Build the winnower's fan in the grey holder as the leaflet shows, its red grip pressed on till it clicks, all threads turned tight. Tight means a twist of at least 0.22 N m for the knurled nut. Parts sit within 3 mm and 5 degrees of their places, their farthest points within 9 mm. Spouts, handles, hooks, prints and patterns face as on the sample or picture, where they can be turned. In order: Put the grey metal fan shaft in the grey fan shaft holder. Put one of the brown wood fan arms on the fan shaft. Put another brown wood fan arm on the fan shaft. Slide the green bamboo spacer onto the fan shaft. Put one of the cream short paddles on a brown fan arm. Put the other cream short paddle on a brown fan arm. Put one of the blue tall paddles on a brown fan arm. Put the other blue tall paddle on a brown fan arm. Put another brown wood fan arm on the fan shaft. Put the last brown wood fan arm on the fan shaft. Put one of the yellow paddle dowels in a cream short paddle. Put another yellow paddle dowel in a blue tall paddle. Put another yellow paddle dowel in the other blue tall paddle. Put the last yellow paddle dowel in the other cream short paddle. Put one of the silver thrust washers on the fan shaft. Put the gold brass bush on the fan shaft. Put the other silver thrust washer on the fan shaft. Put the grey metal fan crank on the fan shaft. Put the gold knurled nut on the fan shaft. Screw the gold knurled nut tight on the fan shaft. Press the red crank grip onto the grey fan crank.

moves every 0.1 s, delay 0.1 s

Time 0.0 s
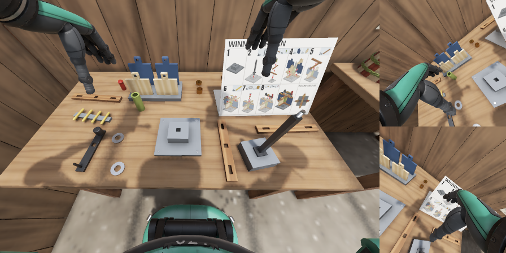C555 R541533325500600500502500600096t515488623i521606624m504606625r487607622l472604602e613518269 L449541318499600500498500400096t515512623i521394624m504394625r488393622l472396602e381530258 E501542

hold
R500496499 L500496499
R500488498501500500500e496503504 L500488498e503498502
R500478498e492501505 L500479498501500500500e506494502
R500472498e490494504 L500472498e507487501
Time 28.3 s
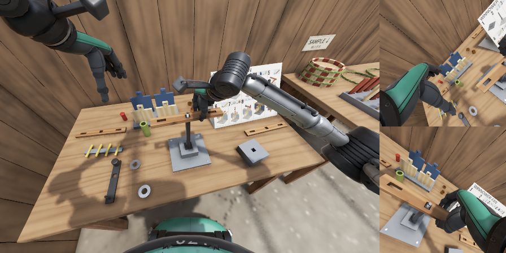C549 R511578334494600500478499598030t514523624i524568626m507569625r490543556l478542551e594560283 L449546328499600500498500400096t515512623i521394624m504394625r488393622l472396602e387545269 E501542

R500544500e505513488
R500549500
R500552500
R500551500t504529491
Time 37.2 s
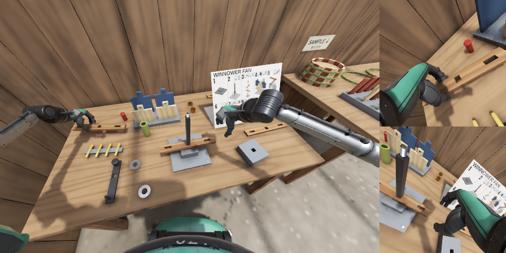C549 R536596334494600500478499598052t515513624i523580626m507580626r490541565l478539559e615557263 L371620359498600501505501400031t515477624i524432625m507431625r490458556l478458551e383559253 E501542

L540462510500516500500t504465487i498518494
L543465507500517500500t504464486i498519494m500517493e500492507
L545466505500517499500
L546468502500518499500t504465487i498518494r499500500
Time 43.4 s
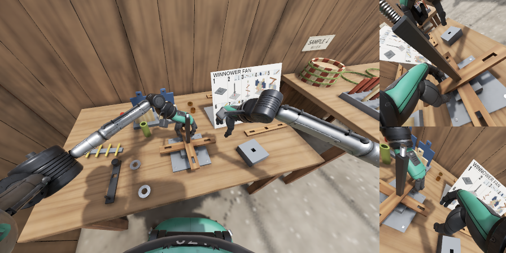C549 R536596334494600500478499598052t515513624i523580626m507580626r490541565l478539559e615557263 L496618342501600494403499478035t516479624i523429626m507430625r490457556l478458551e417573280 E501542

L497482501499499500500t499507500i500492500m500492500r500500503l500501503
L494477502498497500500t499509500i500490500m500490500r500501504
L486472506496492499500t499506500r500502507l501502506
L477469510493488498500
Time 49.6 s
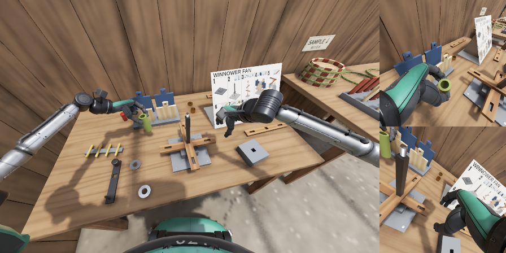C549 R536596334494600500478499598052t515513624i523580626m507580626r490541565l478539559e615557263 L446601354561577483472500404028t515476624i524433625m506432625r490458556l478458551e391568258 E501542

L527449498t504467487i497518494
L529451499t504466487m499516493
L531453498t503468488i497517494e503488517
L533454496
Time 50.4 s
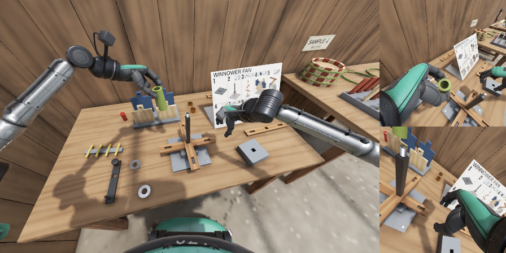C549 R536596334494600500478499598052t515513624i523580626m507580626r490541565l478539559e615557263 L473564349561577483472500404028t515476624i523433625m505433625r490457556l478458551e392559269 E501542

L540467476i499513496
L539472472
L537478471i498513496
L532483472
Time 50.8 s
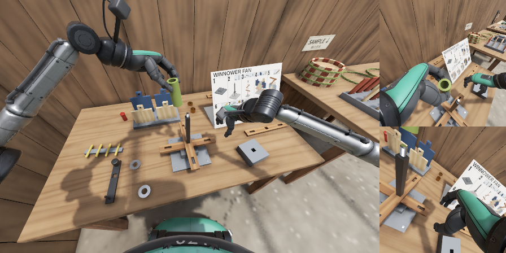C549 R536596334494600500478499598052t515513624i523580626m507580626r490541565l478539559e615557263 L489551339561577483472500404028t515476624i524433625m507432625r490457556l478458551e396557275 E501542

L524492477
L516500484
L508506492
L503508497
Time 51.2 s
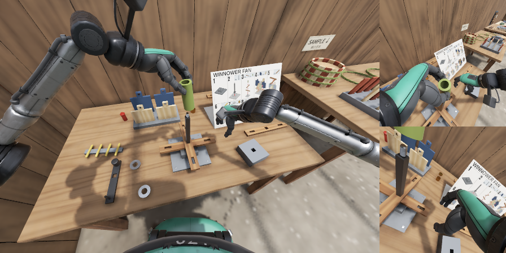C549 R536596334494600500478499598052t515513624i523580626m507580626r490541565l478539559e615557263 L498549331561577483472500404028t515476624i524433625m507432625r490457556l478458551e399556278 E501542

L500506500
L500503500
hold
hold
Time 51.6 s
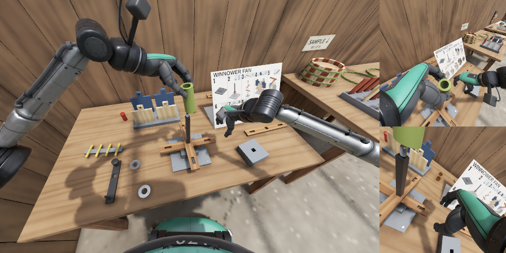C549 R536596334494600500478499598052t515513624i523580626m507580626r490541565l478539559e615557263 L498551331561577482472500404028t515476624i524433625m507432625r490457556l478458551e399558277 E501542

hold
L499500500501500501500
L499501499501500503500
L500503499502500506500
L501504499503500508500
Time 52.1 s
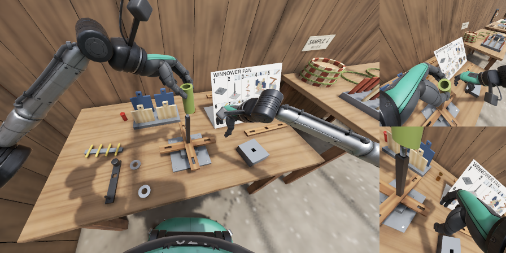C549 R536596334494600500478499598052t515513624i523580626m507580626r490541565l478539559e615557263 L498552331559579483472500404028t515476624i524433625m507432625r490457556l478458551e399557277 E501542

L501506499503500507500
L500509498502500505500
L500512499501500503500
L499515500
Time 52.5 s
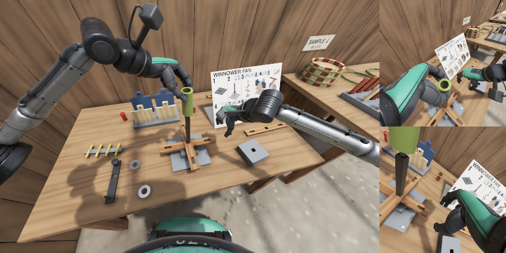C549 R536596334494600500478499598052t515513624i523580626m507580626r490541565l478539559e615557263 L498555330552584486472501404028t515476624i524433625m507432625r490457556l478458551e400556279 E501542

L500516500
L500518500
L500521500
L500527499
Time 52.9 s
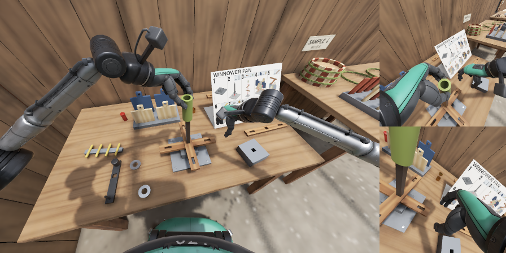C549 R536596334494600500478499598052t515513624i523580626m507580626r490541565l478539559e615557263 L498562330552584486472501404028t515476624i524433625m507432625r490457556l478458551e399559277 E501542

L500536499e494510487
L500544500t503474492i498514496m499513495e494511485
L499547500
L500547500
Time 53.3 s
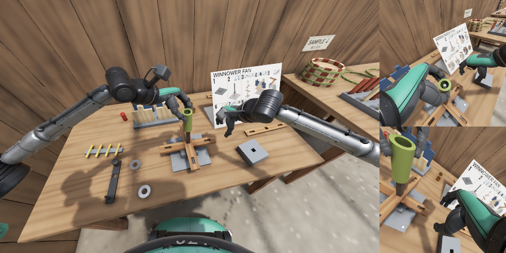C549 R536596334494600500478499598052t515513624i523580626m507580626r490541565l478539559e615558263 L498578330552584486472501404028t515476624i524433626m506432625r490457556l478458551e397563272 E501542

L500541500
L500533500
L500524499
L500517500
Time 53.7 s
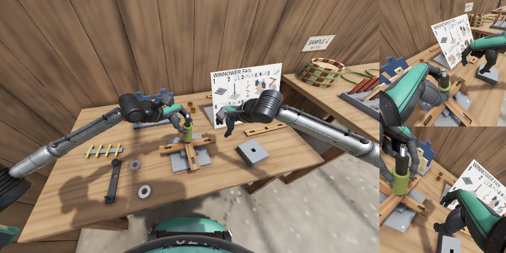C549 R536596334494600500478499598052t515513624i523580626m507580626r490541565l478539559e615558263 L498594330552584486471501404028t515476624i524433626m506432625r490457556l478458551e397568267 E501542

L500512500
L500509500
hold
L500501500
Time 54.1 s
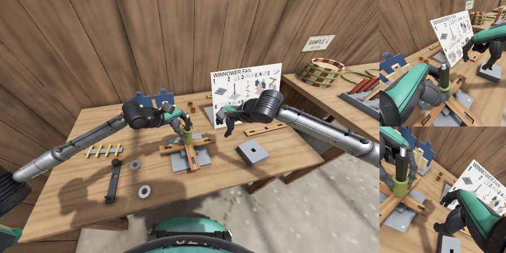C549 R536596334494600500478499598052t515513624i523580626m507580626r490541565l478539559e615558263 L498599330552584486472501404028t515476624i524433626m506432625r490457556l478458551e397570265 E501542

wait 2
Lt502475492i497514496
L500501500t501488497i499507498m500506498
Lt500501500i501500500m500500501
Li501499500m500499500
L500499500t500501500i500498500m500498500
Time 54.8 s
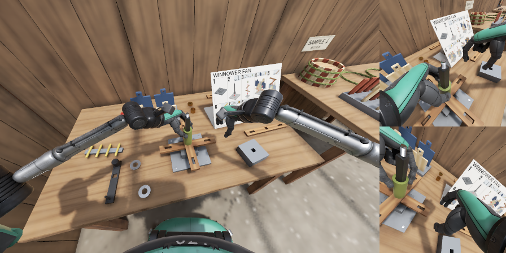C549 R536596334494600500478499598052t515513624i523580626m507580626r490541565l478539559e615558263 L498599330552584486472501404031t516478624i525433626m506432626r490457556l478458551e397570265 E501542

L500495500t500501500i499498500m500498500
L500489500t500502500i499497500m500497500
L498484500501500501500t500507500i500491500m500492500r500501502l500500502
L494480501501499502500t500509500i500489500m500489500r500502506l501502505
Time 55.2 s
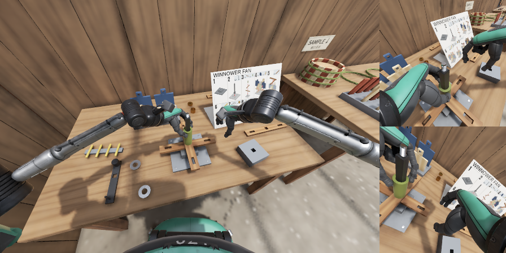C549 R536596334494600500478499598052t515513624i523580626m507580626r490541565l478539559e615558263 L498596330552584486472501404036t515480624i524429626m506428626r490457556l478458551e397570266 E501542

L485479505501497503500r500501504l500501503
L474480509501495504500l501502505
L464482515501494507500r500502503
L458483521501492509500r500502504l501501504
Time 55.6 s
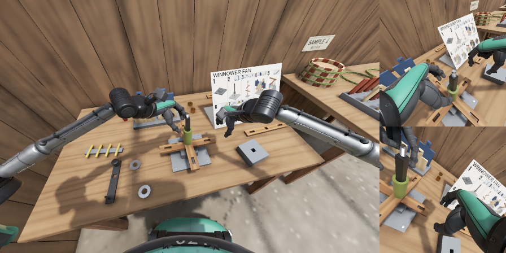C549 R536596334494600500478499598052t515513624i523580626m507580626r490541565l478539559e615558263 L490588333548587490476502403054t515488624i524419626m506418626r490459561l479460556e394566266 E501542

L456485525501491510500l500500502e489480501
L456488528501490511500r500500502
L457491531501490512500
L458493534501489512500r500499501
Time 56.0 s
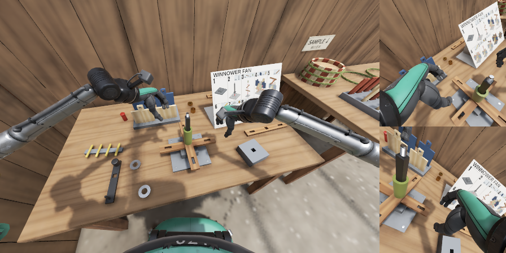C549 R536596334494600500478499598052t515513624i523580626m507580626r490541565l478539559e615557263 L472583344535593497489500401055t515488624i524419626m506418626r490461565l479461559e390558266 E501542

L460496536501489512500
L462500537500489512500
L464506538499490512500
L465512538499490512500
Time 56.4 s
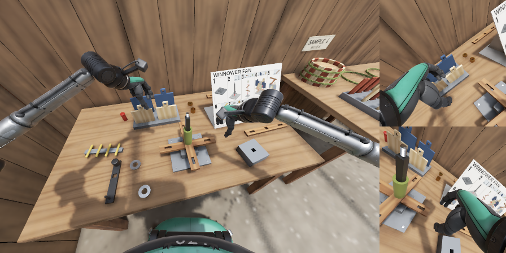C549 R536596334494600500478499598052t515513624i523580626m507580626r490541565l478539559e615557263 L454582359520598501504500400055t515488624i524419626m506418626r491460565l479461559e392555270 E501542

L468520536499490511500
L471526532499491510500
L477530523499493508500
L482529514500494507500
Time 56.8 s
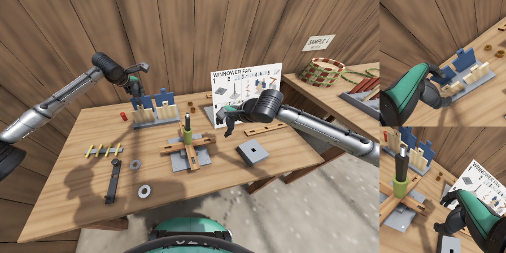C549 R536596334494600500478499598052t515513624i523580626m507580626r490541565l478539559e615557263 L440590373505600500518499402055t515488624i524419626m506418626r491460565l479461559e398556277 E501542

L488523507500496505500
L493513503
L497506501500499501500
hold
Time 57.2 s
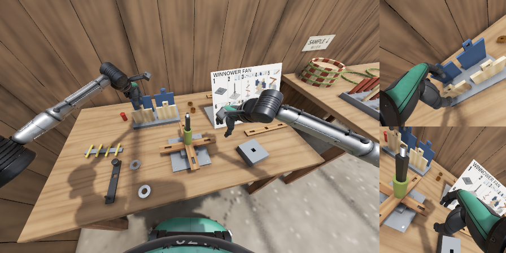C549 R536596334494600500478499598052t515513624i523580626m507580626r490541565l478539559e615557263 L436598376500600500522500402055t515488624i524419626m506418626r491460565l479461559e400558278 E501542

L500501500
hold
hold
L500503500
L500508500501500500500
